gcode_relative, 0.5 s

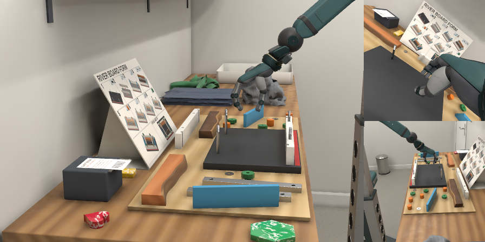R 166 -506 140, 16 -3 -99, -5 -100 2, 38, tips 15 20 124, 21 73 125, 4 73 125. Base. Camera 1733 -483 462, -96 -14 -23, -14 99 -1

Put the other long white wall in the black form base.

G91 G1 X-72.8 Y-116.4 Z-0.1 A0.9 B5.8 C-0.3 S38.0
